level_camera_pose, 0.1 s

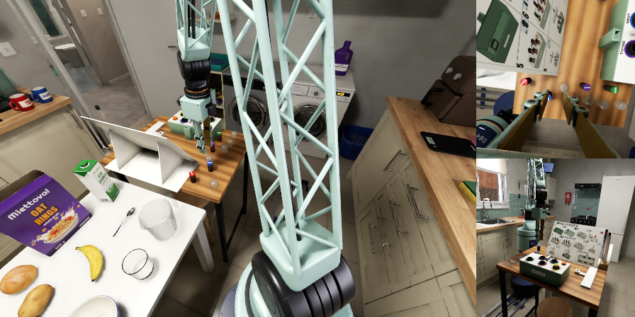R -146 524 638, -2 100 2, 35 -1 94, 39. Base. Camera 659, 0 69 73, 100 0 0
R464631410498600502535499594039 B500500500

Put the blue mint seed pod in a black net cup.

R467638403500600500535500594039
